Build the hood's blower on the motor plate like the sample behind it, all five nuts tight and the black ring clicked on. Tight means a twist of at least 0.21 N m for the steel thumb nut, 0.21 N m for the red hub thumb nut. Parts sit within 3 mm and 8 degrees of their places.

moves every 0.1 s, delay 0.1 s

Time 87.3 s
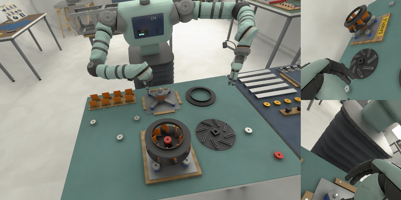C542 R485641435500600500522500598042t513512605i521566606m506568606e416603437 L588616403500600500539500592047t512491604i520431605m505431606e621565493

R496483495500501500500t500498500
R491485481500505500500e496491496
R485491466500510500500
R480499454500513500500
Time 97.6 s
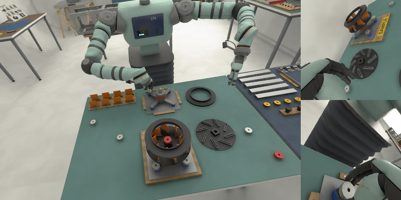C542 R485648435501600500528500596036t513515605i520563606m505563606e413597435 L588616403500600500539500592047t512491604i520431605m505431606e621566493

R500498501500444500500
R500498501500444501500e539489492
R500499501499445500500e535486494
R501499501499444500500e531476492
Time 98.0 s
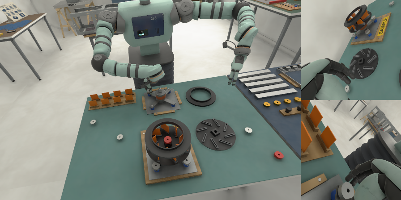C542 R485648435500600501448499585036t513515605i520563606m505563606e430591430 L588616403500600500539500592047t512491604i520431605m505431606e621566493

R500498501499444500500e527472492
R499498501500445500500e520477495
R499498501500446500500e512485498
R499499500500446500500e505491498
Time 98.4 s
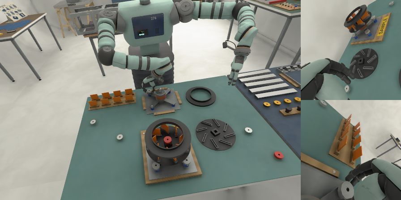C542 R485648435501600501402500518036t513515605i520563606m505563606e441581427 L588616403500600500539500592047t512491604i520431605m505431606e621565493

R498499501500446500500e497498499
R498498501500446500500e485507500
R499498501500445500500
R499499501499448500500e461533509
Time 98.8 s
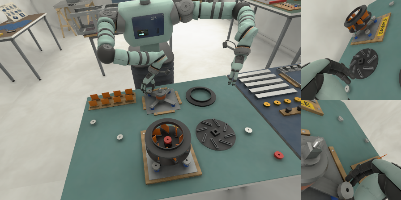C542 R485648435500600501421500439036t513515605i520563606m505563606e439579426 L588615403500600500539500592047t512491604i520431605m505431606e621565493

R499499501499459500500e464526510
R499499501500475499500e489486497
R499499501500490499500e506469490
hold
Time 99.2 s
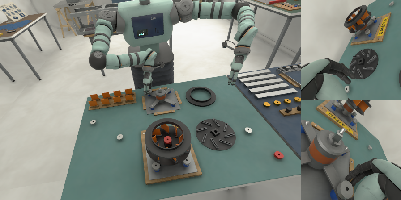C542 R485648435500600500470500405036t513515605i520563606m505563606e428584427 L587615403500600500539500592047t512491604i520431605m505431606e621565493

hold
hold
R499498501t500503500i500495500m500496500
R501497500500501500500t500506500i500493500m500494500
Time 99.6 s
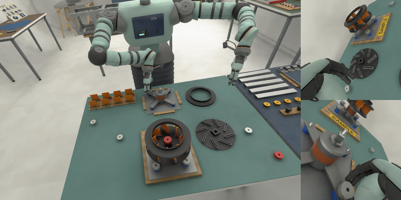C542 R485648435500600500472500404036t513515605i520563606m505563606e429580426 L588616403500600500539500592047t512491604i520431605m505431606e621566493

Ri500493500
R500498501500502500500t500505500i500493500m500494500
R499498501500504500500t500500499i500493500m500494500
R499499501500507500500t500501499i500497499m500499499
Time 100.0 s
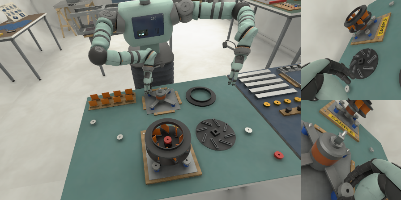C542 R486647434500600500470500405025t513520605i520556606m505558606e430580426 L588616403500600500539500592047t512491604i520431605m505431606e621566493

R499499502500512500500t501508498i499495498m500496498
R499499502500518500500t501516496i499493497m500494497
R500498502500528500500t502520494i498490496m500490496
R499498502500539500500t502519495
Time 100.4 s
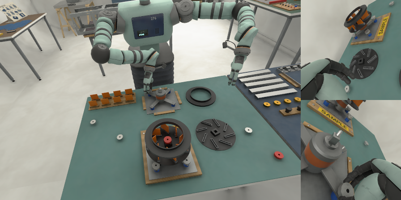C542 R486647434500600500453500411022t513521604i520555606m505557605e435577425 L588616403500600501539500592047t512491604i520431605m505431606e621566493

R499498501500547500500
R499498501500551500500t502517495
R499498502500553500500i499489497
R499498502500554500500e505496501
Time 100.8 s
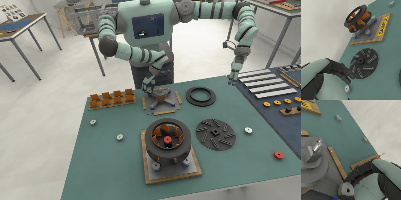C542 R486647434500600500408500460021t513523604i520555605m506557605e447569426 L588616403500600500539500592047t512491604i520431605m505431606e621566493

R500498502500554500500
R500498502500553500500
R500498501500553499500
R500499501500554499500
